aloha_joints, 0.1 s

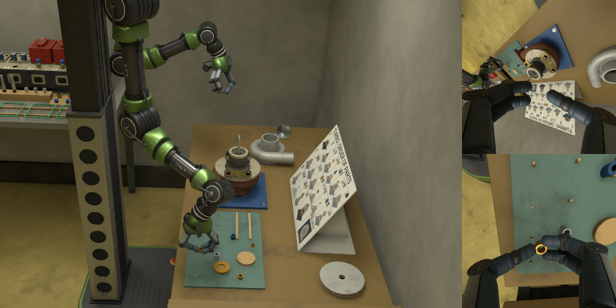R joints 38 -5 81 -25 -101 -46, 292 -433 42, 9 1 -100, 98 15 9, 7, tips 0 -12 129, 12 12 130, -12 11 130. L joints 0 -25 142 0 -88 -116, 351 140 322, 13 -58 -81, 60 69 -40, 21, tips 0 19 129, 12 -18 131, -12 -19 130. Torso joints 830. Base. Camera 341 -1667 1184, 2 85 -53, 100 0 4
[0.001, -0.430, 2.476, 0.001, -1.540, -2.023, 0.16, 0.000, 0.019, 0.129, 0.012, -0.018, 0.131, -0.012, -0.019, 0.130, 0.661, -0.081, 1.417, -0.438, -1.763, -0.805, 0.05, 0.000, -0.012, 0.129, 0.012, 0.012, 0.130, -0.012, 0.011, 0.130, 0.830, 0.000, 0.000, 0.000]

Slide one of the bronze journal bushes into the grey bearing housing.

[0.001, -0.431, 2.477, 0.001, -1.539, -2.023, 0.16, 0.000, 0.019, 0.129, 0.012, -0.019, 0.131, -0.012, -0.018, 0.130, 0.454, -0.185, 1.624, -0.494, -1.794, -0.976, 0.00, 0.000, -0.009, 0.127, 0.012, 0.009, 0.128, -0.012, 0.009, 0.129, 0.830, 0.000, 0.000, 0.000]
